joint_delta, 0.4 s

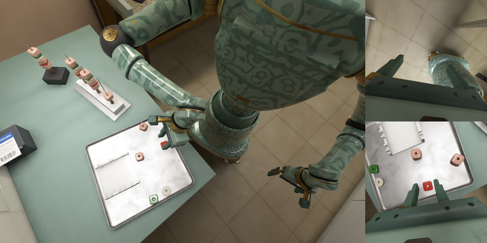R joints 86 34 -97 120 90 -121 -15, 470 -165 813, 35 -26 -90, -60 -80 0, 38. L joints -9 34 -4 124 71 -120 62, 305 323 674, 0 0 -100, 0 -100 0, 110. Torso joints 247. Base. Camera 606 -28 1413, -37 -19 -91, -54 84 5

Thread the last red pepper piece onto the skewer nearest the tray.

R483499497490475512490500 B500500500
